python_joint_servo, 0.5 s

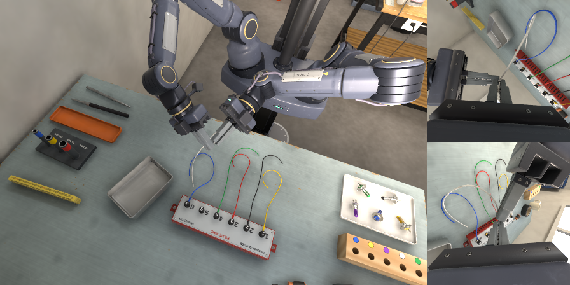R joints 21 40 35 83 4 51 0, 567 -78 1040, 14 71 -69, -7 70 71, 0. L joints -1 54 46 116 -145 68 164, 538 -65 1039, 91 -26 -31, -4 71 -71, 4. Torso joints 525. Camera 861 47 1623, -46 -17 -87, -44 89 6
right.servo_j([0.365, 0.704, 0.608, 1.441, 0.067, 0.896, 0.008])
right.gripper.move(0.000)
left.servo_j([-0.019, 0.941, 0.804, 2.030, -2.538, 1.186, 2.854])
left.gripper.move(0.004)
torso.move(0.525)

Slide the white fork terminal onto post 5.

right.servo_j([0.367, 0.706, 0.609, 1.441, 0.068, 0.898, 0.003])
right.gripper.move(0.017)
left.servo_j([-0.018, 0.941, 0.804, 2.032, -2.540, 1.186, 2.855])
left.gripper.move(0.000)
